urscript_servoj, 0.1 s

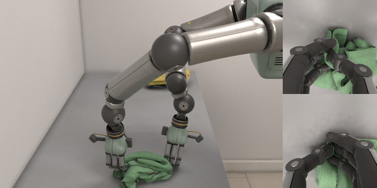R joints 73 5 -113 97 -61 -32 88, 408 54 20, 20 10 -98, -2 99 10, 0, tips 0 -5 142, 23 3 144, 0 13 147, -23 4 144. L joints 88 29 -125 78 -41 14 -136, 584 160 59, 0 -26 -96, -18 -95 26, 0, tips 0 3 142, 23 1 144, 0 -13 148, -23 0 144. Torso joints 835. Base. Camera 338 1378 763, 12 -93 -33, -99 -12 -3
servoj([1.2686, 0.0864, -1.9786, 1.6913, -1.0584, -0.5525, 1.5342]) # right
rq_move(254) # right
set_thumb([0.000, -0.005, 0.142]) # right
set_index([0.023, 0.003, 0.144]) # right
set_middle([0.000, 0.013, 0.147]) # right
set_ring([-0.023, 0.004, 0.144]) # right
servoj([1.5413, 0.5005, -2.1896, 1.3683, -0.7242, 0.2511, -2.3810]) # left
rq_move(255) # left
set_thumb([0.000, 0.003, 0.142]) # left
set_index([0.023, 0.001, 0.144]) # left
set_middle([0.000, -0.013, 0.148]) # left
set_ring([-0.023, 0.000, 0.144]) # left
set_torso([0.835])
set_base([0.000, 0.000, 0.0000])

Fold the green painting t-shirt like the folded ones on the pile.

servoj([1.2798, 0.0902, -1.9794, 1.7080, -1.0683, -0.5494, 1.5224]) # right
rq_move(255) # right
set_thumb([0.000, 0.002, 0.139]) # right
set_index([0.023, 0.002, 0.144]) # right
set_middle([0.000, 0.002, 0.144]) # right
set_ring([-0.023, 0.003, 0.143]) # right
servoj([1.5637, 0.5262, -2.1730, 1.4152, -0.7422, 0.2210, -2.3317]) # left
set_thumb([0.000, -0.006, 0.138]) # left
set_middle([0.000, 0.001, 0.143]) # left
set_base([0.000, 0.000, 0.0002])
